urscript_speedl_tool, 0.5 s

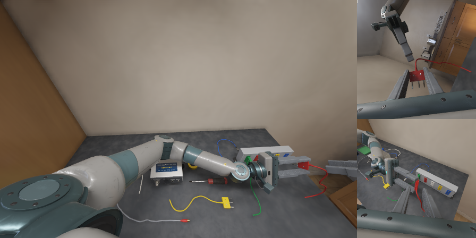R 541 402 244, -48 68 55, 82 14 55, 36. L 496 447 279, 99 -14 4, 14 89 -43, 44. Base. Head 29 38. Camera 694, 0 61 79, 100 0 0

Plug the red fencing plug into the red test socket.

speedl(in_tool([0.000, 0.000, 0.000, 0.00, 0.00, 0.00]), a=5) # right
rq_move(184) # right
speedl(in_tool([-0.002, -0.003, -0.002, 0.00, 0.00, 0.00]), a=5) # left
rq_move(187) # left
set_base([0.000, 0.000, 0.000])
set_head([0.00, 0.00])
